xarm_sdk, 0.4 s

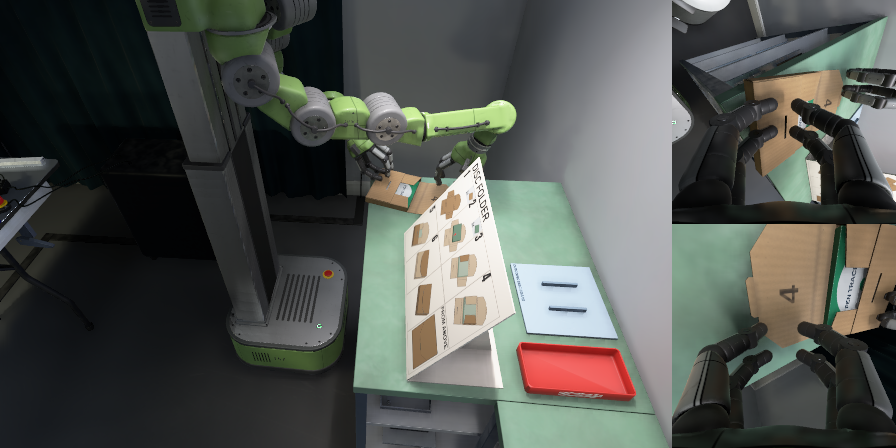R 548 20 863, -35 11 -93, -89 26 37, 33, tips 18 -26 147, 18 23 147, -18 22 146, -18 -22 146. L 359 56 862, 65 -19 -74, 71 -21 67, 14, tips 18 15 147, 18 -15 147, -18 -15 147, -18 15 147. Base. Camera 370 -1000 1677, -11 70 -70, 99 12 -4
right.set_servo_cartesian([548.3, 19.9, 863.1, 158.5, 0.2, -106.5])
right.set_gripper_position(220)
right.move_thumb(18.3, -25.5, 147.2)
right.move_index(18.4, 23.1, 146.6)
right.move_middle(-18.4, 22.4, 146.4)
right.move_ring(-18.4, -22.5, 146.3)
left.set_servo_cartesian([358.8, 55.9, 862.4, 137.7, 0.1, 73.5])
left.set_gripper_position(93)
left.move_thumb(18.2, 14.8, 146.7)
left.move_index(18.4, -15.0, 146.5)
left.move_middle(-18.4, -15.0, 146.6)
left.move_ring(-18.4, 14.7, 146.8)
base.move(0.0, 0.0, 0.0)

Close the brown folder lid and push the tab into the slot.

right.set_servo_cartesian([534.7, 24.5, 888.1, 156.6, 0.0, -106.9])
right.set_gripper_position(121)
right.move_thumb(18.7, -16.2, 144.1)
right.move_index(18.4, 22.6, 146.8)
right.move_middle(-18.4, 22.6, 146.5)
right.move_ring(-18.4, -22.8, 146.4)
left.set_servo_cartesian([358.3, 56.7, 855.7, 137.9, -0.1, 73.6])
left.set_gripper_position(167)
left.move_thumb(18.2, 14.6, 147.2)
left.move_index(18.4, -25.8, 149.0)
left.move_middle(-18.4, -27.1, 149.8)
left.move_ring(-18.4, 15.0, 146.9)
